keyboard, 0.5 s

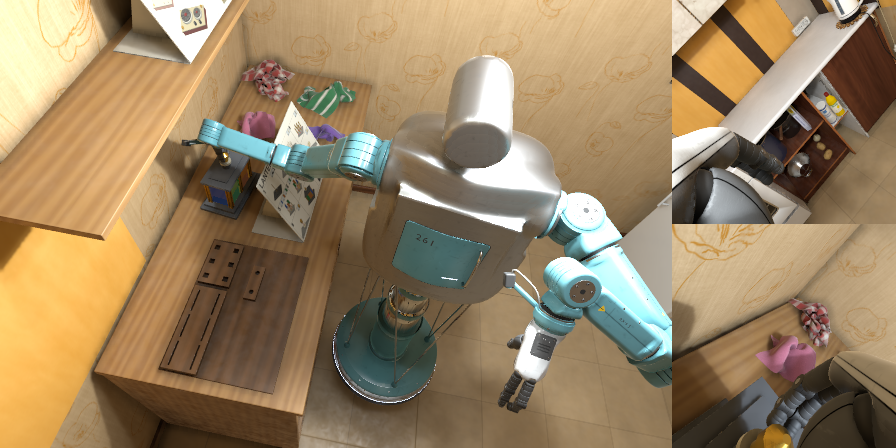R -315 1068 1026, -1 100 -1, 8 1 100, 23, tips 14 27 124, 23 64 125, 6 65 125. L 384 798 232, 0 100 0, 33 0 94, 96, tips 15 12 123, 21 -106 124, 4 -106 125. Base. Camera 1271, 5 82 58, 100 -7 0

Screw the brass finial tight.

R> d1 e38 x15 thumb 0 1 0 index 0 1 0
